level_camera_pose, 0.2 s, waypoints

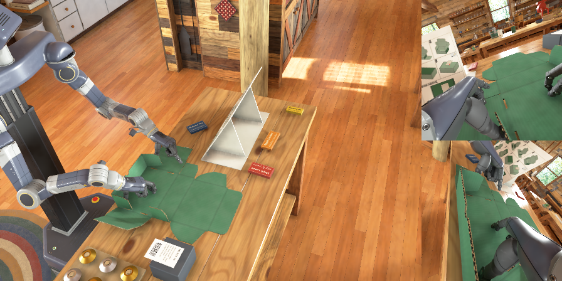R -392 1155 990, 3 100 0, 89 -3 46, 96, tips 15 -14 122, 24 104 125, 7 105 124, -10 40 66, -22 39 59. L -282 1130 1158, 11 91 -41, -93 24 29, 73, tips 14 14 122, 16 -106 124, 6 -44 74, -10 -40 66, -21 -39 60. Base. Camera 1169, -6 66 75, 100 9 0
R402789498503600500589497546096t500500500i500500500m500500500r500500500l500500500 L430783540511591459407524529073t500500500i500500500m500500500r500500500l500500500 B500500500

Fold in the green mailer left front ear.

R401793497498600499589502546096t501502501i500503499m498503503r500501501l501500501 L426783530511591459407524528071t501497501i500500499l501501500
